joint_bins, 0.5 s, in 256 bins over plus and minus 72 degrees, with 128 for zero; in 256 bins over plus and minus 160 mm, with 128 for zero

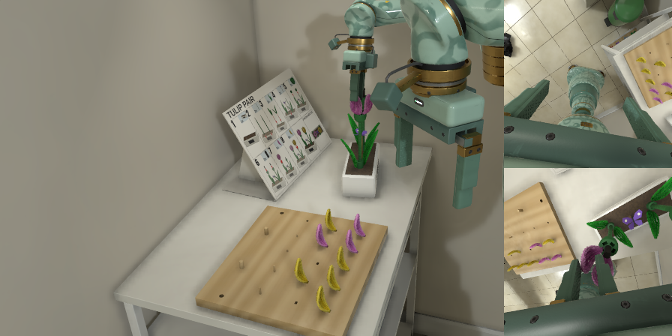R joints 83 126 -83 102 -103 100 -4, 167 -625 302, 17 15 -97, -76 -60 -23, 22. L joints 131 17 -107 83 162 -110 97, 446 64 471, 0 0 -100, 0 -100 0, 110. Torso joints 448. Base. Camera 826 552 817, -25 -85 -47, -94 33 -10

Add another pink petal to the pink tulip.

116 124 147 139 125 141 115 52 128 128 128 128 128 128 128 255 128 128 128 128
